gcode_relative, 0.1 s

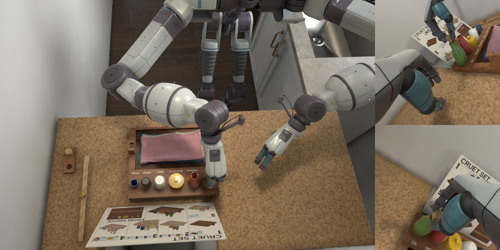R 777 -161 181, 1 1 -100, 100 2 1, 17, tips 21 37 153, 30 75 155, 5 75 154. L 710 40 132, 23 -19 -95, -72 62 -30, 40, tips 21 -28 153, 30 -88 155, 6 -88 154. Base. Camera 1051 -296 1214, -41 4 -91, 2 100 3

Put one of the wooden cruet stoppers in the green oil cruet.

T1 G91 G1 X0.0 Y0.0 Z-1.9 A0.0 B0.0 C0.0 S2.0
T2 G91 G1 X0.0 Y0.0 Z0.0 A0.0 B0.0 C0.0 S39.8
